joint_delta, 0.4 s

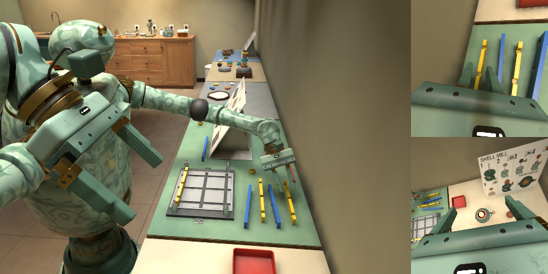R joints 32 94 32 116 -126 123 -15, 396 -448 441, 68 -2 -73, -1 -100 2, 110. L joints 80 19 -70 54 -104 62 -91, 694 61 72, 31 -61 -73, -93 -1 -38, 30. Torso joints 280. Base. Camera 513 -732 652, -10 89 -45, 99 11 -2

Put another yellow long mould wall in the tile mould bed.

L504488502471506502481500
